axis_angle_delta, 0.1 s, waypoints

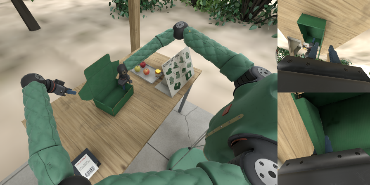R 865 -144 27, 1 0 -100, 1 100 0, 9. L 968 232 282, -4 -59 -81, 100 -2 -3, 35. Base. Camera 349 470 843, 35 -57 -74, -86 -51 -1

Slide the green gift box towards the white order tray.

right position: 0.0 0.1 -0.3; rotation: -0.39 0.75 -0.53 0.7; gripper: 0.0
left position: 0.0 0.1 -0.1; rotation: 0.85 0.13 0.51 0.2
base: 0.0 -8.0 3.1
